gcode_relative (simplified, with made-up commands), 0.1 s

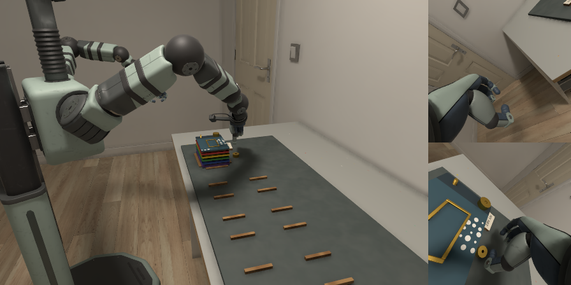R 561 -221 70, 0 1 -100, 69 72 0, 22, tips 14 15 91, 14 63 91, 6 37 62, -9 34 55. L 501 278 136, 1 0 -100, -99 17 -1, 15, tips 14 -20 91, 14 -59 92, 5 -36 62, -8 -34 55. Base. Camera -69 -931 469, 55 74 -39, 79 -61 -2

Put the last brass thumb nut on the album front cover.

T1 G91 G1 X0.2 Y-2.8 Z-6.2 A0.0 B-0.3 C5.3 S21.8
